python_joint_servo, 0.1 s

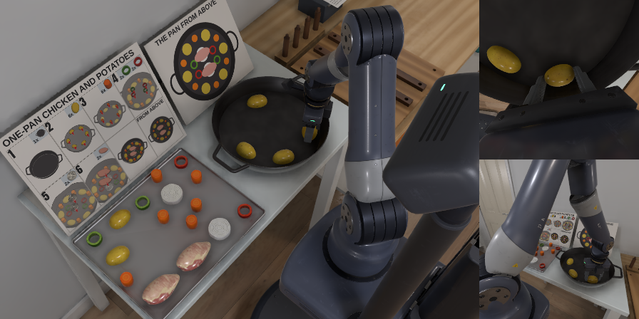R joints 37 39 103 1 37 -66, 370 -233 894, 1 1 -100, 48 -88 0, 58. Torso joints 548. Base. Camera -67 578 2072, 36 -43 -83, -75 -66 1
arm.servo_j([0.650, 0.689, 1.804, 0.017, 0.648, -1.159])
arm.gripper.move(0.058)
torso.move(0.548)
base.move(0.000, 0.000, 0.000)

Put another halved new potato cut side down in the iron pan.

arm.servo_j([0.643, 0.723, 1.811, 0.000, 0.600, -1.139])
arm.gripper.move(0.073)
